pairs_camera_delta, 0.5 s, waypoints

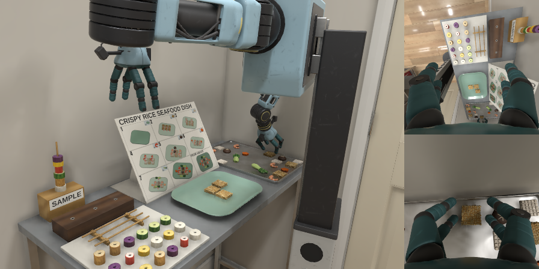R 326 58 1566, 34 68 65, 74 22 -63, 52, tips 19 -34 131, 19 34 131, -19 34 131, -19 -34 131. L -167 -84 810, -4 95 30, -70 -24 67, 112, tips 19 66 131, 19 -66 131, -19 -66 131, -19 66 131. Base. Camera 560, 4 -95 -30

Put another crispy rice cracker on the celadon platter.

R: position x=-1 y=+3 z=+5 rotation rx=+0.2 ry=-0.5 rz=-0.1 grip=-1 thumb thumb_x=+0 thumb_y=+0 thumb_z=+0 index index_x=+0 index_y=+0 index_z=+0 middle middle_x=+0 middle_y=+0 middle_z=+0 ring ring_x=+0 ring_y=+0 ring_z=+0 | L: position x=+0 y=+0 z=+0 | base forward=+0 left=+0 turn_left=+0.0
